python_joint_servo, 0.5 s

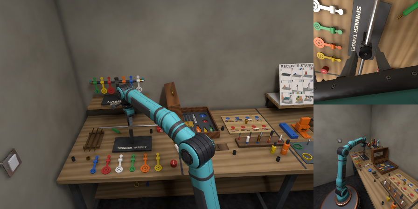R joints -8 12 76 0 92 102, 767 102 196, 0 0 -100, 100 -7 0, 39. Base. Camera -215 453 939, 74 -42 -52, -51 -86 -4
arm.servo_j([-0.143, 0.203, 1.322, 0.000, 1.612, 1.786])
arm.gripper.move(0.039)
base.move(0.000, 0.000, 0.000)

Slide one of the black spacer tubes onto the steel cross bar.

arm.servo_j([-0.146, 0.197, 1.288, -0.018, 1.651, 1.789])
arm.gripper.move(0.034)
